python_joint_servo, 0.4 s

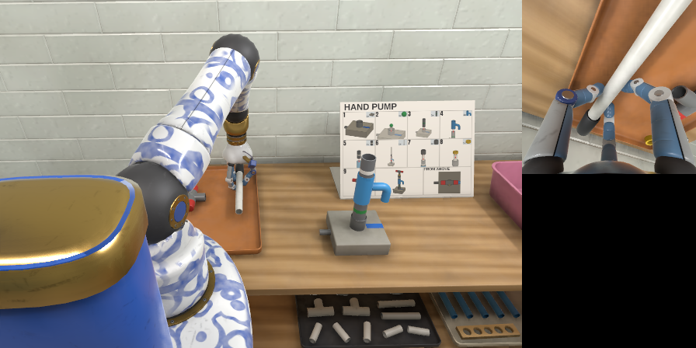R joints 24 65 23 76 -29 44 -83, 616 -104 797, 3 0 -100, 0 100 0, 30, tips 0 -16 147, 23 13 146, -23 13 147. Torso joints 581. Base. Camera -340 -145 1442, 84 -3 -54, -4 -100 -1
arm.servo_j([0.424, 1.133, 0.394, 1.318, -0.513, 0.764, -1.446])
arm.gripper.move(0.030)
arm.move_thumb(0.000, -0.016, 0.147)
arm.move_index(0.023, 0.013, 0.146)
arm.move_middle(-0.023, 0.013, 0.147)
torso.move(0.581)
base.move(0.000, 0.000, 0.000)

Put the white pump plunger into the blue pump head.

arm.servo_j([0.375, 0.886, 0.312, 1.659, -0.416, 0.446, -1.029])
arm.gripper.move(0.015)
arm.move_thumb(0.000, 0.002, 0.137)
arm.move_index(0.020, 0.000, 0.143)
arm.move_middle(-0.020, 0.000, 0.144)
